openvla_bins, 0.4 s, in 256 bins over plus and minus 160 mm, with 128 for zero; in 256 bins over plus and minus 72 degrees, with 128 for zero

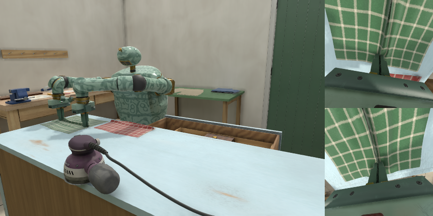R -607 63 1302, 2 98 22, -59 19 -79, 3. L -415 89 1168, 2 97 23, 60 -20 78, 2. Base. Camera 486, -2 -97 -22

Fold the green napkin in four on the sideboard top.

123 100 115 128 128 128 12 123 101 115 128 128 128 10 128 128 128
